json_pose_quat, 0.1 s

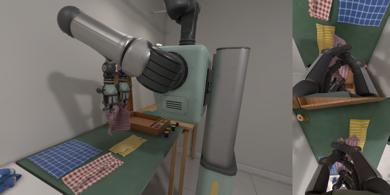R 474 -122 232, 0 1 -100, -100 -1 0, 0, tips 0 6 141, 23 -15 138, 0 18 152, -23 -11 140. L 469 5 224, -1 0 -100, 100 1 -1, 0, tips 0 -5 141, 23 15 139, 0 -17 152, -23 14 140. Base. Camera -90 622 437, 45 -88 -16, -88 -47 5
{"right": {"position": [0.474, -0.122, 0.232], "rotation": [0.004, -0.710, 0.704, 0.001], "gripper": 0.000, "thumb": [0.000, 0.006, 0.141], "index": [0.023, -0.015, 0.138], "middle": [0.000, 0.018, 0.152], "ring": [-0.023, -0.011, 0.140]}, "left": {"position": [0.469, 0.005, 0.224], "rotation": [0.001, -0.705, -0.709, 0.004], "gripper": 0.000, "thumb": [0.000, -0.005, 0.141], "index": [0.023, 0.015, 0.139], "middle": [0.000, -0.017, 0.152], "ring": [-0.023, 0.014, 0.140]}, "base": [0.000, 0.000, 0.000]}

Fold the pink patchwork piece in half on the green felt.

{"right": {"position": [0.478, -0.125, 0.218], "thumb": [0.000, 0.027, 0.124], "middle": [0.000, -0.018, 0.135], "ring": [-0.023, -0.015, 0.138]}, "left": {"position": [0.473, 0.002, 0.213], "rotation": [0.001, -0.704, -0.710, 0.004], "thumb": [0.000, -0.024, 0.125], "index": [0.023, 0.015, 0.138], "middle": [0.000, 0.018, 0.136], "ring": [-0.023, 0.016, 0.138]}}
